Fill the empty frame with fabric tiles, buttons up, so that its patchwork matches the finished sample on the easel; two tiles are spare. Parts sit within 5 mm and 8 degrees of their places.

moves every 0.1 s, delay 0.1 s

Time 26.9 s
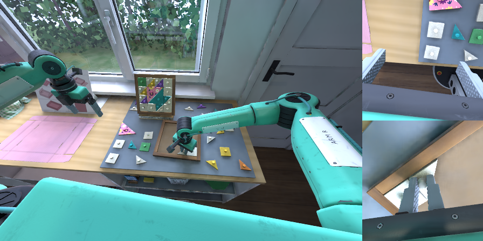C549 R503654330500600500416500554014e590569322 L395597346500600500599500486110e342561272 E509549

R501501499
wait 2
R501500499501500500510
R501499499501500500507
hold
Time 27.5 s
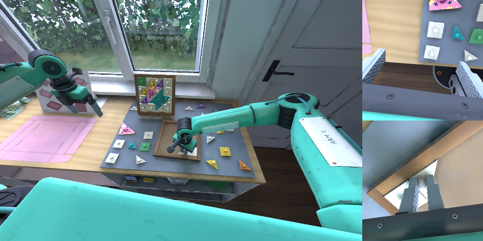C549 R503655330500600501416500555024e590569322 L395597346500600500599500486110e342561272 E509549

R501497499
R501491499
R502485500500500501508
R509483504500503501500
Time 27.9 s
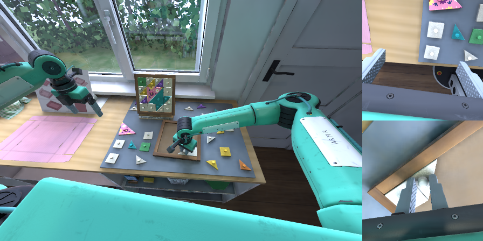C549 R503652330500600501416499555021e591567322 L395597346500600500599500486110e342561272 E509549

R518483509500507500500
R531489518500513500500
R542497524500518500500
R548501527499521500500
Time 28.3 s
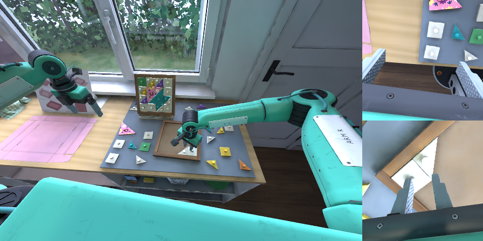C549 R513647336499600501425499566029e603564318 L395597346500600500599500486110e342561272 E509549

R550501528499521500500
R549503528500521500500
R545506526501520500500
R535508520500515500500
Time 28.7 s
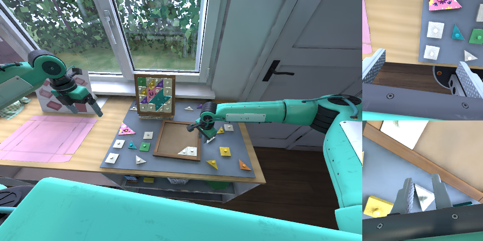C549 R533648348499600500449499586029e616565311 L395597346500600500599500485110e342561272 E509549

R524507513500510499500e508500495
R512504506
hold
hold
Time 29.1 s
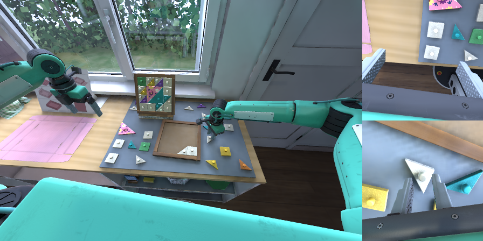C549 R542650354500600500461500592029e618564309 L395596346500600500599500486110e342561272 E509549

hold
R501505499
R501510499
R501512499
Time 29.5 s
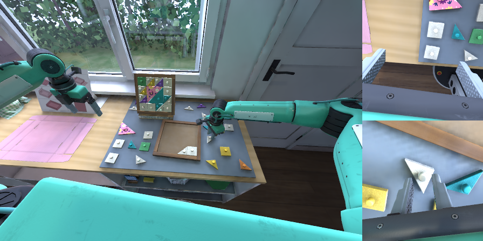C549 R542651354500600500460500592029e618565310 L395596346500600500599500486110e342561272 E509549

R501510499
R501505499
R501501499
hold
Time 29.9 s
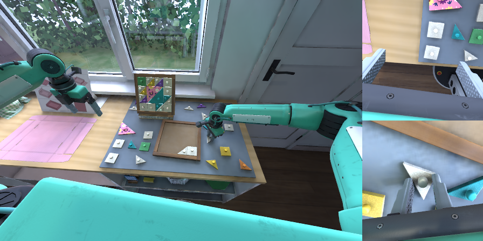C549 R542655354500600500460500592029e617567310 L395596346500600500599500486110e342561272 E509549

R501499499500500501480
hold
hold
R500500499
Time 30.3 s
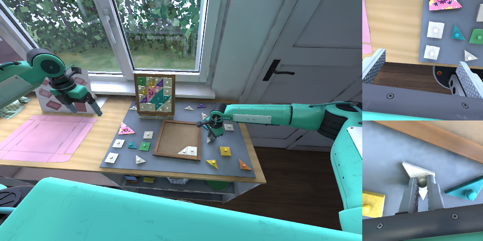C549 R542655354499600500460499592014e618567310 L395596346500600500599500486110e342561272 E509549

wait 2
R500492499
R499483500
R492477503
R483477507
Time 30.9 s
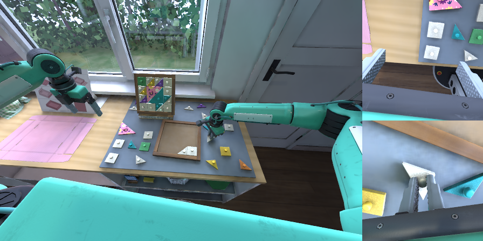C549 R541650354499600500460499592014e617564310 L395596346500600500599500486110e342561272 E509549

R469482514
R457488521
R450494524
R448497524501500500500
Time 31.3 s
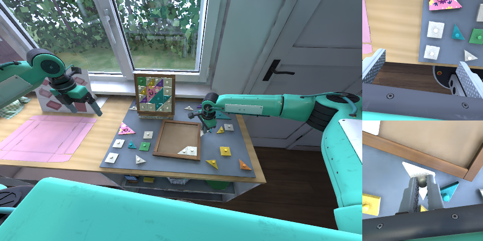C549 R526644361499600500460500592014e602564319 L395596346500600500599500486110e342561272 E509549

R448499523
R449500523e444505516
R450502523
R454503522
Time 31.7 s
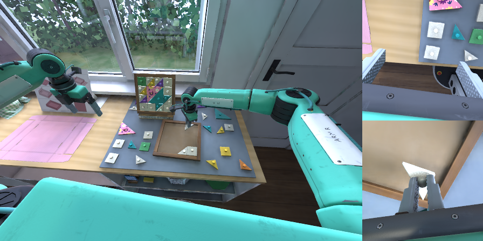C549 R503644372500600500460500592014e578566326 L395596346500600500599500486110e342561272 E509549

R464505516
R477505511
R490503505501499501500
hold
